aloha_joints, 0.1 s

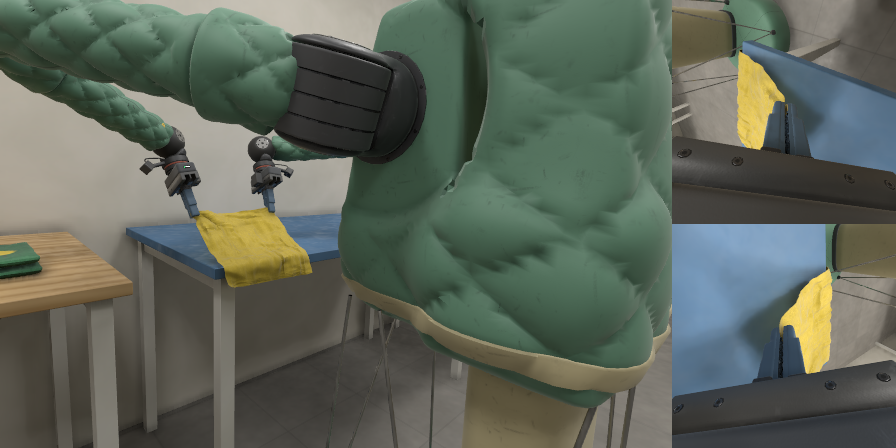R joints 94 38 -98 103 119 -89 -27, 683 -90 912, -46 13 -88, -89 -2 46, 2. L joints 108 40 -117 103 -52 81 -38, 686 151 913, -46 -14 -88, 89 -4 -46, 2. Torso joints 581. Base. Camera -280 581 1040, 70 -70 -14, -70 -71 4
[1.882, 0.704, -2.039, 1.806, -0.916, 1.421, -0.670, 0.02, 1.638, 0.666, -1.711, 1.791, 2.082, -1.552, -0.474, 0.02, 0.581, 0.000, 0.000, 0.000]

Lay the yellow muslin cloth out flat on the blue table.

[1.836, 0.663, -2.035, 1.710, -0.896, 1.463, -0.721, 0.02, 1.608, 0.632, -1.716, 1.696, 2.102, -1.583, -0.529, 0.00, 0.580, 0.000, 0.000, 0.000]
